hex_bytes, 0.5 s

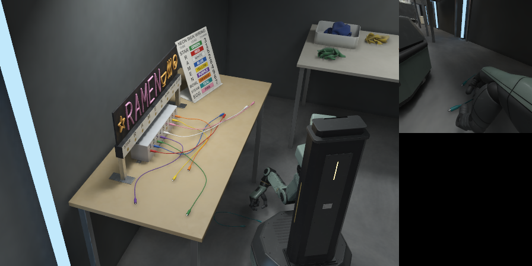R 416 2222 2170, 15 88 -45, -94 -2 -34, 16, tips 22 31 128, 23 81 131, 8 52 90, -13 48 80. Base. Camera 2305, 0 59 81, 100 0 0

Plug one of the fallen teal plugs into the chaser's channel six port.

80D84984E8298047D7DBF800800800800800800800800800800800800800800800
